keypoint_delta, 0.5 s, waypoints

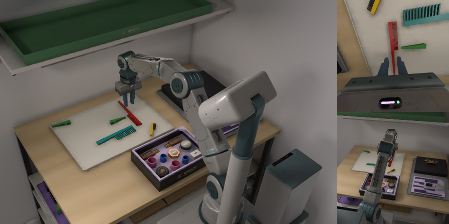R -133 1076 1377, 0 100 1, -81 0 -59, 23. Base. Camera 1145, 3 63 77, 100 -4 0

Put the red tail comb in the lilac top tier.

R501547500499501499499500499 B500500500
